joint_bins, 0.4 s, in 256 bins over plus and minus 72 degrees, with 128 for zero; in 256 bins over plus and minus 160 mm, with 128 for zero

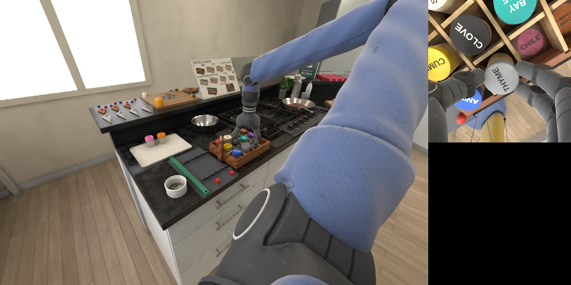R joints 24 129 -48 116 -59 24 -114, 340 -803 81, 0 0 -100, -85 -53 0, 38, tips 0 -30 176, 15 30 178, -15 31 178. Torso joints 625. Base. Head -59 31. Camera 98 -87 544, 44 -73 -52, -86 -52 0

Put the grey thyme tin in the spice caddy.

128 127 127 128 129 127 128 40 128 122 130 128 133 129 128 132 129 128 128 128 128 128 128
